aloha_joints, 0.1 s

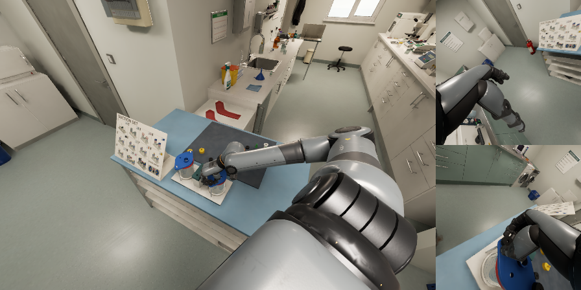R joints 12 78 -49 116 69 -28 -12, 456 -273 167, -1 -1 -100, 66 75 -1, 20, tips 16 28 123, 25 65 125, 6 64 125, -13 40 65. L joints -24 71 65 127 90 -97 16, 371 482 600, 0 0 -100, -100 0 0, 96, tips 17 13 122, 29 -106 123, 6 -107 125, -18 -107 121. Torso joints 927. Base. Head -38 45. Camera 114 -49 825, 56 -44 -71, -62 -79 0
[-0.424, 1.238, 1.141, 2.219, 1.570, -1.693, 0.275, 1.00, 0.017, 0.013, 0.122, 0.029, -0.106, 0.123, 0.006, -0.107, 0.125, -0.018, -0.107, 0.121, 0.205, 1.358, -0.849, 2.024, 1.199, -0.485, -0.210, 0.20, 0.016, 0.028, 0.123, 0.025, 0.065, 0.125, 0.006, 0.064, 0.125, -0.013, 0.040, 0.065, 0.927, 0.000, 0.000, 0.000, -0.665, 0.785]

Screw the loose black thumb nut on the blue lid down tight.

[-0.425, 1.234, 1.142, 2.219, 1.569, -1.693, 0.271, 1.00, 0.017, 0.013, 0.122, 0.029, -0.106, 0.123, 0.006, -0.107, 0.125, -0.018, -0.107, 0.121, -0.037, 1.216, -0.657, 2.065, 0.682, -0.573, 0.311, 0.04, 0.018, 0.043, 0.119, 0.024, 0.056, 0.122, 0.006, 0.056, 0.122, -0.013, 0.040, 0.062, 0.928, 0.000, 0.000, -0.001, -0.663, 0.785]
